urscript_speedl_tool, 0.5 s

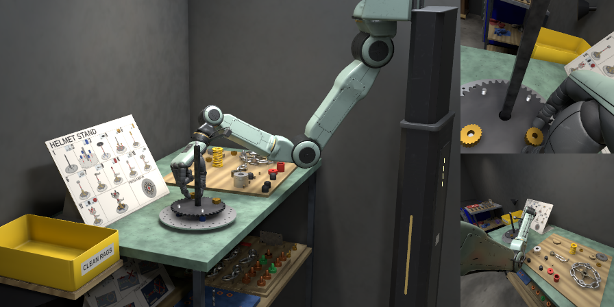R -120 697 2007, 14 96 -23, -79 -3 -61, 14, tips 20 33 148, 21 78 149, 8 54 76, -14 52 67. Camera 763, 0 27 96, 100 0 0

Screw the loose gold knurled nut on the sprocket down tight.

speedl(in_tool([0.000, 0.001, 0.002, 0.34, 0.13, -1.07]), a=5)
rq_move(224)
set_thumb([0.000, 0.000, 0.000])
set_index([0.000, 0.000, 0.000])
set_middle([0.000, -0.002, 0.007])
set_ring([0.000, -0.004, 0.010])
